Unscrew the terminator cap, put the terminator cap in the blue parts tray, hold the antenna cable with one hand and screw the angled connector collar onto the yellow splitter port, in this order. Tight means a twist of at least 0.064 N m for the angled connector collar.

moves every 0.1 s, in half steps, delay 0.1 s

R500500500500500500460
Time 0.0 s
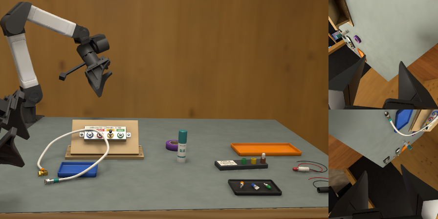C514 R430578463573554542490448585075 L442580638558570458502550587075

R500500502494490501460
R499502504486478501470
R497506515478460503500
R495512526472446502500
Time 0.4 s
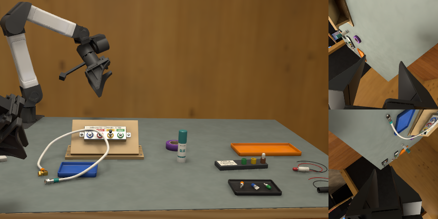C514 R430579465565559548475456586032 L442580638558570458502550587075

R494516538467438501500
R494518548467434499500
R495520559469432499500
R494524565470430496500
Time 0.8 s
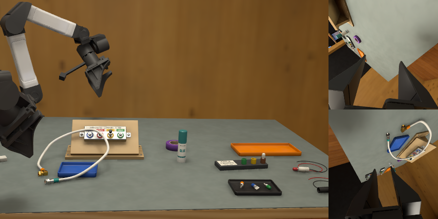C514 R429582473545568558444471578032 L442580638558570458502550587075

R495528569470430494500
R495528571472430494500
R495530571474428494500
R493532571476428493500
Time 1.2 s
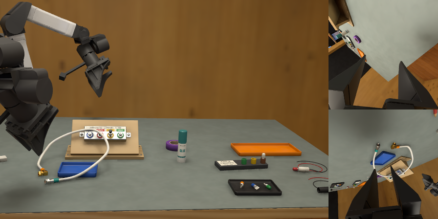C514 R428587486520578560413486548032 L442580638558570458502550587075

R494532567478428493500
R494530565480428492500
R495530559482428494500
R497528552484428493500
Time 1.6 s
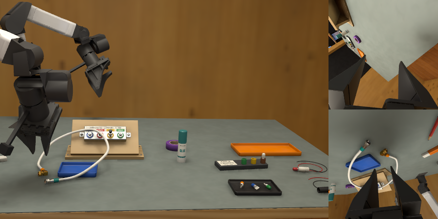C514 R427592498497585553400494504032 L442580638558570458502550587075

R498528546484426493500
R498526537486424493500
R498524527488432494500
R498524519491446496500
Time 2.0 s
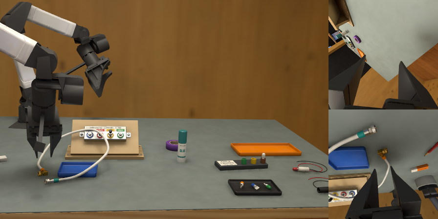C514 R426597506479589540409497459032 L442580638558570458502550587075

R499518513495464497500
R499510506
hold
hold
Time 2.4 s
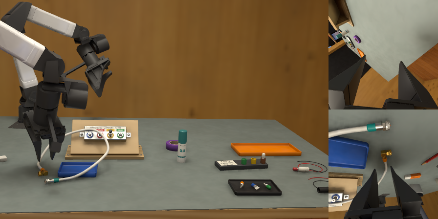C514 R426600507474590534417497445032 L442580638558570458502550587075

R493516497492502502496
R489532496486504503500
R489536496488504503500
R493532497492504502500
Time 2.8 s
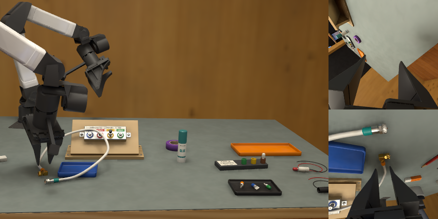C514 R425604507474592530416493447028 L442580638558570458502550587075

R496526499
R498522498498500500494
R500514500
R500506500500500500494
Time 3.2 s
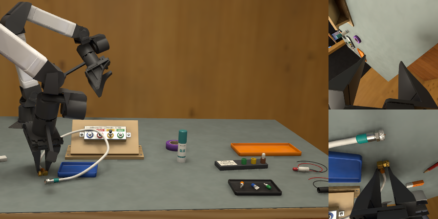C514 R424608507473592528415492447022 L442580638558570458502550587075

hold
R498502498498500500494
hold
R497502497498500502497
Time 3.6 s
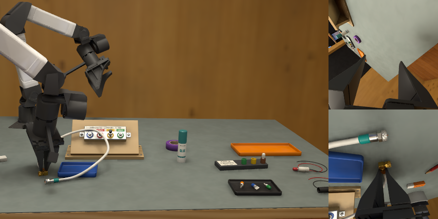C514 R425608507474592529415493448010 L442580638558570458502550587075

hold
R496502499498500502497
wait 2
R495480497
R495454497
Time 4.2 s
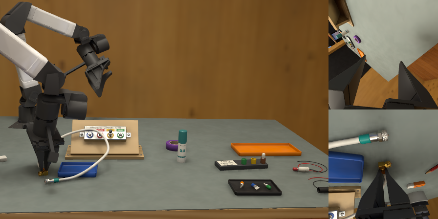C514 R424607507474592529415492448009 L442580638558570458502550587075

R500418498
R500392498
R500374500500500498500
R498370500501504494500
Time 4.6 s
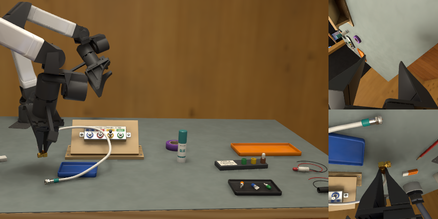C514 R425589507474592528415492448009 L442580638558570458502550587075

R500372500504514481500
R502374502507528468500
R503376503511546467500
R503380503517560474500
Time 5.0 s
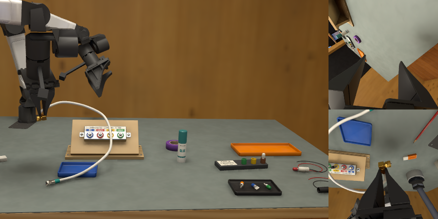C514 R425565508495593535408509463009 L442580638558570458502550587075

R511380502522566479500
R521380503525568482500
R541392507526564488500
R564402510527560492500
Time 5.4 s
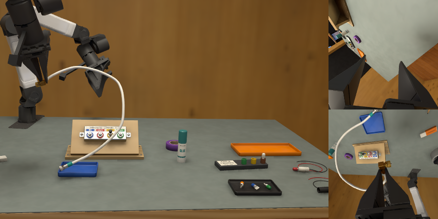C514 R429543509523586545403522507009 L442580638558570458502550587075

R589430511525556501500
R603456514520554506500
R614478515517554511500
R616490515516552509500
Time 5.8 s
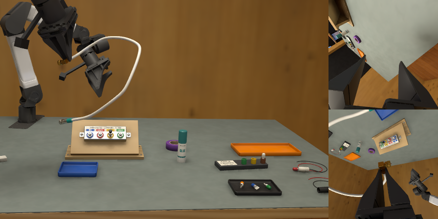C514 R448533511538581546412516544009 L442580638558570458502550587075

R620498516518552506500
R623502518517554502500
R625506519518556498500
R623512518519556494500
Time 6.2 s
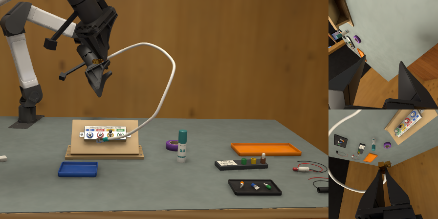C514 R470534515550577539432507573009 L442580638558570458502550587075

R614532515518556496500
R601554512515556503500
R576580508509558514500
R550600503505558523500
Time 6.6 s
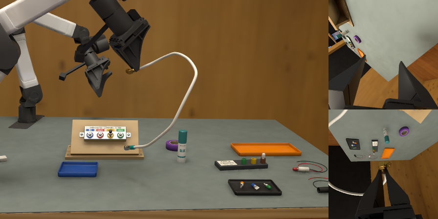C514 R489546518560577523468496595009 L442580638558570458502550587075

R527612500503558530500
R514616497499556533500
R506622499496540530500
R502626498495520522500
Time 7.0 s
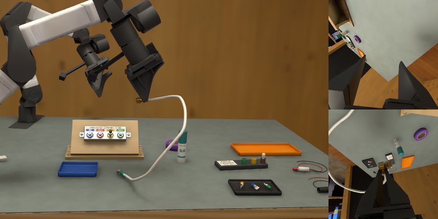C514 R492565517549587506498494600009 L442580638558570458502550587075

R500632498497506513500
R498630498
R496622499
R497610497
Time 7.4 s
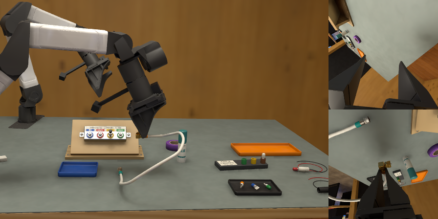C514 R492589517544590504501495600009 L442580638558570458502550587075

R498588498
R498562498
R500534498
hold
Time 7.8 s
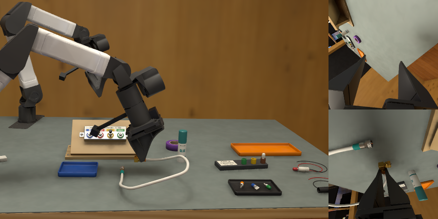C514 R491602517544590504501495600009 L442580638558570458502550587075

hold
hold
hold
hold
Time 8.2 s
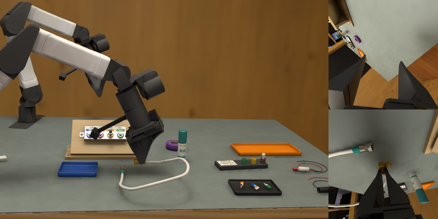C514 R491602517544590504501495600009 L442580638558570458502550587075

hold
hold
hold
hold
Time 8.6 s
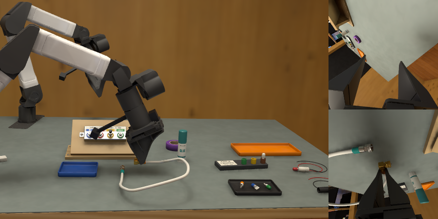C514 R491602517544590504501495600009 L442580638558570458502550587075

R500504500
R502512500500500498500
R502522498501500496500
R502522498
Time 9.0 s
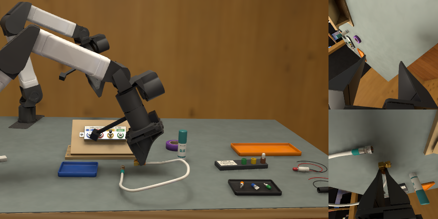C514 R491605517545589504501495600009 L442580638558570458502550587075

R500516500500500498519
hold
hold
R502500500
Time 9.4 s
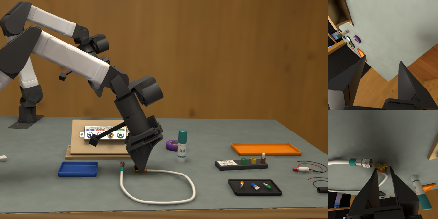C514 R491607517546589504501495600028 L442580638558570458502550587075

hold
hold
hold
R498480500500500500506
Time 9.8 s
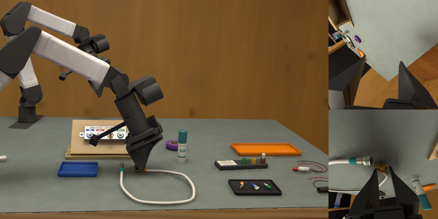C514 R491607517546589504501495600028 L442580638558570458502550587075

R493458504502502502500
R483440506514512507500
R474434510528524516500
R467438518538536524500
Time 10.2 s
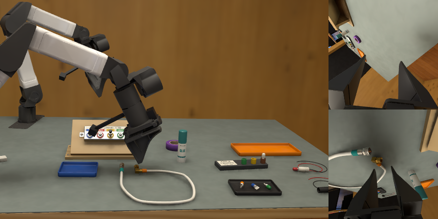C514 R488597518542591509508487599034 L442580638558570458502550587075

R465446518544544531500
R463456518547548535500
R464460520545550537500
R464468522542550540500
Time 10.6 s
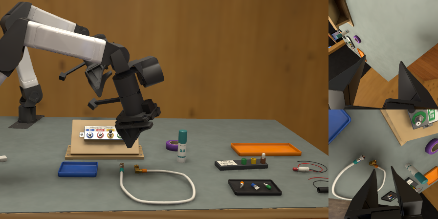C514 R481588522524593527546464581034 L442580638558570458502550587075

R464470524540550542500
R465474526539550545500
R467478526537552547500
R467484526535552547500
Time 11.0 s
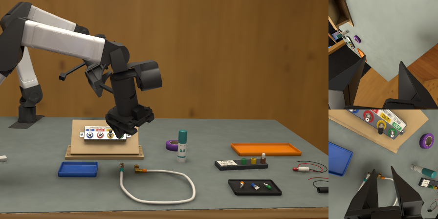C514 R475584526511590542575465556034 L442580638558570458502550587075

R469488525534550550500
R471492527530548553500
R476494528528548553500
R477498528527548555500
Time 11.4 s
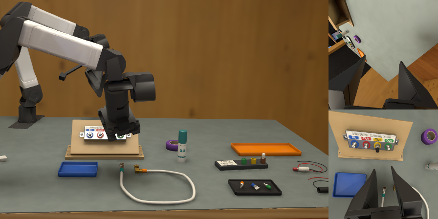C514 R470582531498582558597487523034 L442580638558570458502550587075

R479502527526544554500
R486510528520534543500
R489514525512522528500
R495510515
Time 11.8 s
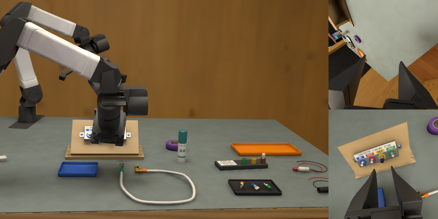C514 R466585536490571569599515499034 L442580638558570458502550587075

R498504509503504505500
hold
hold
R499508515497506507494
R498516527495512513500
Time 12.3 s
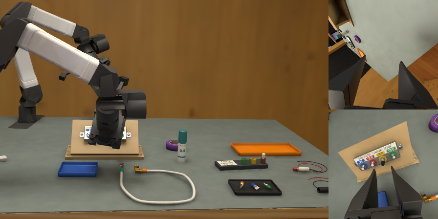C514 R466585537490571570599516498034 L442580638558570458502550587075

R498520529496512511494
R497520523497508507500
R496520519
R498516517
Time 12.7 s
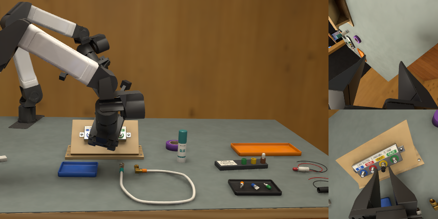C514 R466589543489572569597523491024 L442580638558570458502550587075

R498510511
hold
hold
R500504500
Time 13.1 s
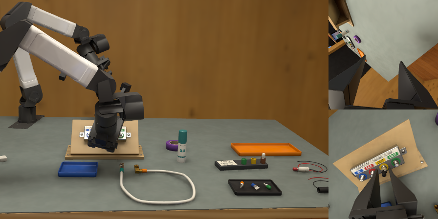C514 R465590544490572569597523491024 L442580638558570458502550587075

R500504500500500500496
R502504498
R502506498500500500494
hold
R500502500500500500495
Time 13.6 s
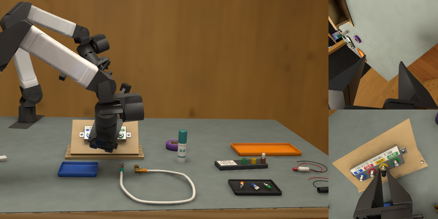C514 R466591544490572569597523491014 L442580638558570458502550587075

hold
R498502500500500500496
hold
R500502498501494496500
R500502498504468472500
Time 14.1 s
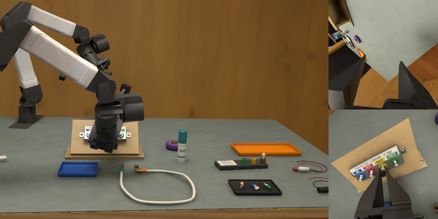C514 R466591544490572569597522491011 L442580638558570458502550587075

R498502500508440443500
R498502500512420424500
R498502500512414417500
R500502498510414418500
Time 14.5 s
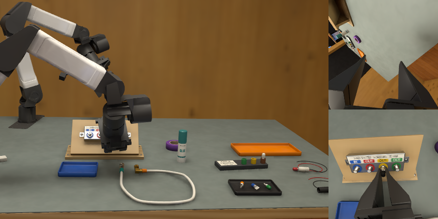C514 R465591544489571569591480535011 L442580638558570458502550587075

R502502498510416416500
R502504498510416418500
R502504498510416416500
R502504498510416418500
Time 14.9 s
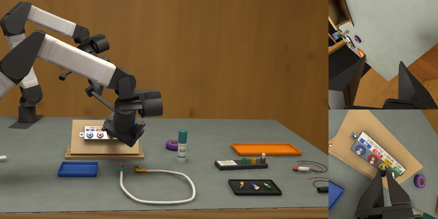C514 R465590544489571570529435570011 L442580638558570458502550587075

R503504497510416418500
R503506497510416416500
R503506497510416416500
R505506495510416416500
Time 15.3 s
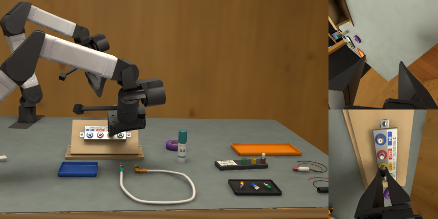C514 R465590544489571570464432563011 L442580638558570458502550587075

R505506495509416414500
R505506497509416414500
R505506497509416414500
R505506497509414414500
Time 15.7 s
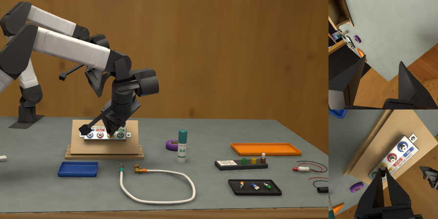C514 R465590544489570570410463522011 L442580638558570458502550587075

R507506496509414414500
R508504498509416414500
R506504499509416414500
R506504499509416414500
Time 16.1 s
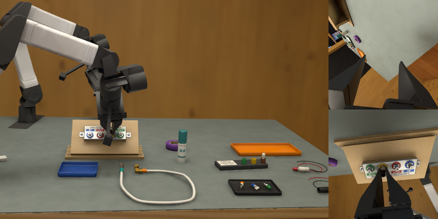C514 R465591544489571570407517468011 L442580638558570458502550587075

R506502499509420420500
R504502501506446445500
R504502501502476473500
hold
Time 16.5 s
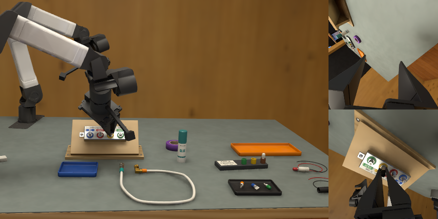C514 R465591544489571569436548440011 L442580638558570458502550587075

hold
R502498500501498496511
R500496498500504500500
R500496500498530527500
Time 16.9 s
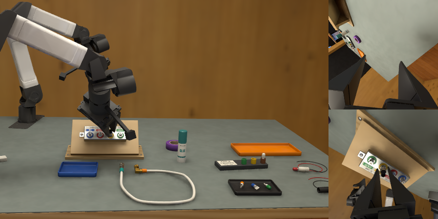C514 R465591544489571570436549440022 L442580638558570458502550587075

R502498500492560557500
R502500502490576574500
R498502500488582583500
R498502500488584583500
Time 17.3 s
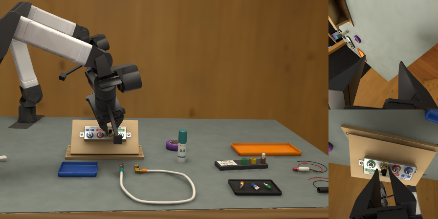C514 R465590543490571570404512475022 L442580638558570458502550587075

R498502502488584583500
R500502502488584583500
R500502500488584583500
R500500500488584585500
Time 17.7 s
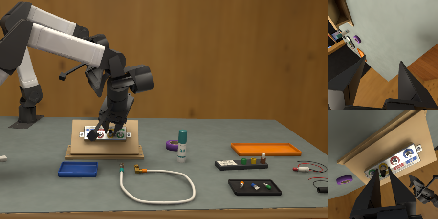C514 R465591544490571569413459529022 L442580638558570458502550587075

R500500500490584582500
R500500500490584582500
R500500500490584582500
R502502500488584583500
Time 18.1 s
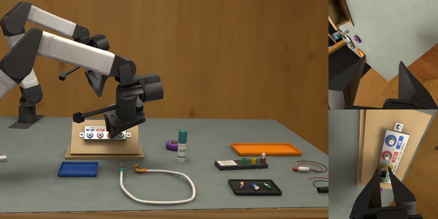C514 R465591544490571570472431567022 L442580638558570458502550587075

R502502502488584583500
R500502502489584580500
R500502502489584580500
R502500500490584582500
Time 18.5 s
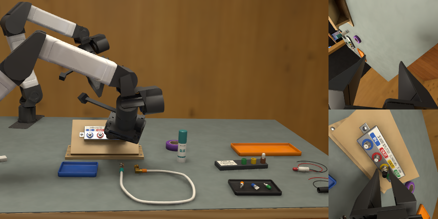C514 R465591544490572569547442567022 L442580638558570458502550587075

R502500500490584582500
R502500500490584582500
R500498502488586583500
R502498502487584581500
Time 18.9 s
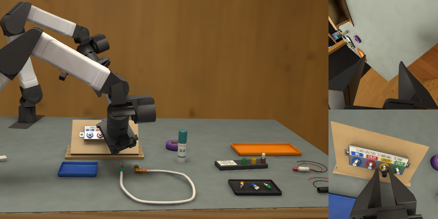C514 R465591544489572569595486529022 L442580638558570458502550587075

R502500498488580576500
R502500498493554553500
hold
hold
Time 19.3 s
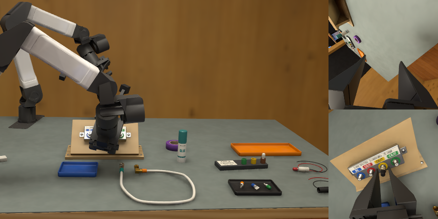C514 R465591544489572569597523492022 L442580638558570458502550587075

R500500500500502500500
hold
hold
R500496502500500500497
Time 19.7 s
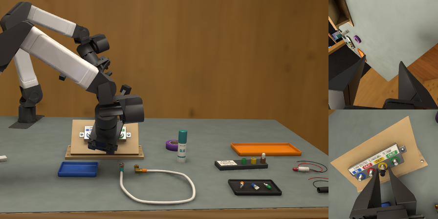C514 R465591544490572569597523491022 L442580638558570458502550587075

R501494504500500500494
hold
R500498502500500500494
hold
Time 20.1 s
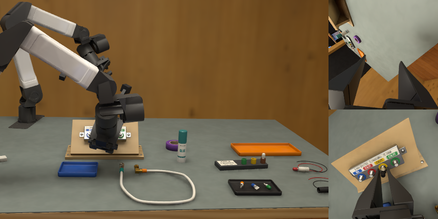C514 R465591544489572569597523491012 L442580638558570458502550587075

R500498500500502500496
hold
R500498500501496494496
R500500502503468469500
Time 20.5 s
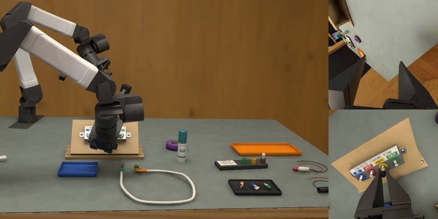C514 R466591544490572569597522491012 L442580638558570458502550587075

R500498502509440441500
R498498502512422424500
R498498500512414417500
R500498500513414419500
